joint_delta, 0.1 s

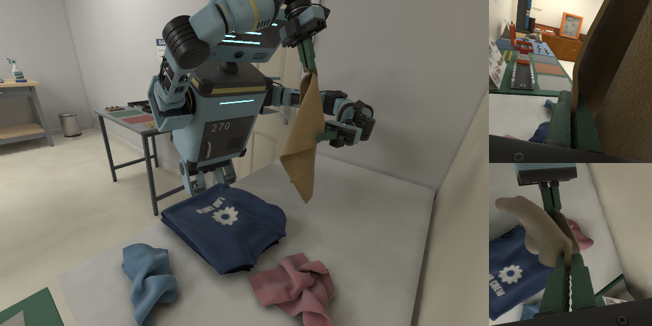R joints 149 11 -79 71 -84 105 -29, 523 -37 1331, 42 2 -91, 91 1 42, 5. L joints 114 30 -95 76 5 49 -95, 574 -14 1148, -9 -100 -1, -100 9 0, 3. Torso joints 437. Base. Camera 939 -571 1353, -71 56 -43, 61 79 4

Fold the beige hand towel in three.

R500500500500500500501495 L500500500500500500500497 B500500500
